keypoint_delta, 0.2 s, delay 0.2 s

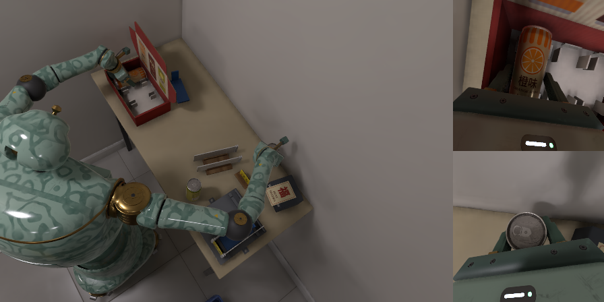R 361 1145 535, 37 79 50, 81 -1 -58, 58. L -285 1212 898, 33 92 23, 57 0 -82, 66. Base. Camera 1250, 13 90 41, 99 -14 0

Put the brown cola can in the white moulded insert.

R488427505509503491491504499 L491436485500500505501497506
